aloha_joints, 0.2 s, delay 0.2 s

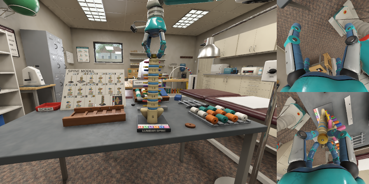R joints 110 64 -84 77 -68 100 -55, 526 -298 314, 0 0 -100, 5 -100 0, 36, tips 0 -24 123, 24 0 123, 0 25 123, -24 0 123. L joints 97 77 -57 119 -62 104 -20, 361 259 308, 0 0 -100, 0 -100 0, 126, tips 0 73 123, 73 0 123, 0 -73 123, -73 0 123. Torso joints 342. Base. Head -27 11. Camera 161 -42 247, 88 -44 -19, -45 -89 0
[1.701, 1.337, -0.998, 2.078, -1.083, 1.812, -0.355, 1.00, 0.000, 0.073, 0.123, 0.073, 0.000, 0.123, 0.000, -0.073, 0.123, -0.073, 0.000, 0.123, 1.923, 1.114, -1.468, 1.351, -1.191, 1.740, -0.964, 0.28, 0.000, -0.024, 0.123, 0.024, 0.000, 0.123, 0.000, 0.025, 0.123, -0.024, 0.000, 0.123, 0.342, 0.000, 0.000, 0.000, -0.466, 0.193]

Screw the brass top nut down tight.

[1.701, 1.336, -0.998, 2.077, -1.083, 1.813, -0.355, 1.00, 0.000, 0.073, 0.123, 0.073, 0.000, 0.123, 0.000, -0.073, 0.123, -0.073, 0.000, 0.123, 1.878, 1.108, -1.394, 1.342, -1.224, 1.771, -1.862, 0.28, 0.000, -0.024, 0.123, 0.023, 0.000, 0.122, 0.000, 0.025, 0.123, -0.025, 0.000, 0.123, 0.342, 0.000, 0.000, 0.000, -0.466, 0.195]
